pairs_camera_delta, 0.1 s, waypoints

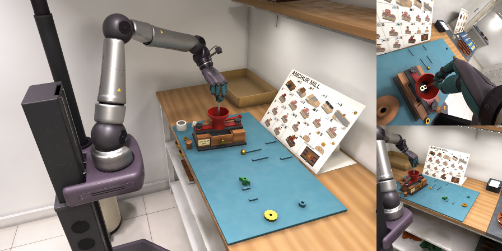R 128 -115 1208, 5 86 51, 64 36 -68, 0, tips 15 41 125, 24 53 126, 7 54 126, -10 42 59, -21 41 54. Base. Camera 748, -5 -86 -51

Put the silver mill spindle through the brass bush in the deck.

position x=+1 y=+1 z=+2 rotation rx=-0.2 ry=-0.1 rz=-0.3 grip=+1 thumb thumb_x=+0 thumb_y=+7 thumb_z=-2 index index_x=-1 index_y=-3 index_z=-1 middle middle_x=+0 middle_y=-4 middle_z=-2 ring ring_x=+0 ring_y=-1 ring_z=+0 little little_x=+1 little_y=-1 little_z=+1 | base forward=+0 left=+0 turn_left=+0.0
